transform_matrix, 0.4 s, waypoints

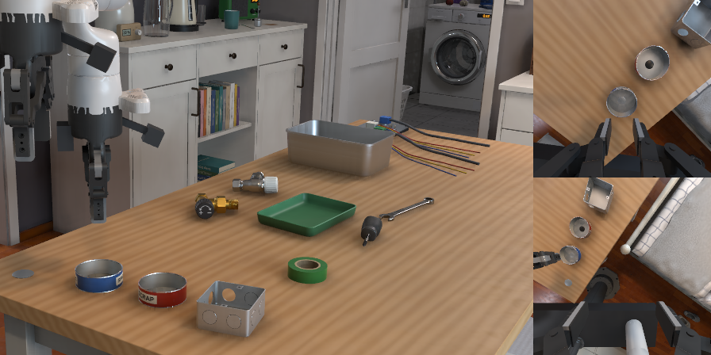R 421 -266 271, 0 0 -100, 0 -100 0, 85. L 465 -67 128, 1 0 -100, 17 -99 1, 30. Camera 620 -1173 501, 8 96 -29, 100 -7 4
right matrix: 1.000 0.000 0.000 0.421 0.000 -1.000 0.001 -0.266 0.000 -0.001 -1.000 0.271; gripper: 0.085
left matrix: 0.985 0.170 0.005 0.465 0.170 -0.985 -0.005 -0.067 0.004 0.006 -1.000 0.128; gripper: 0.030

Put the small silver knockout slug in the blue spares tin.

right matrix: 1.000 0.000 0.001 0.420 0.000 -1.000 0.001 -0.266 0.001 -0.001 -1.000 0.271
left matrix: 0.985 0.172 -0.004 0.465 0.172 -0.985 0.001 -0.067 -0.004 -0.002 -1.000 0.143
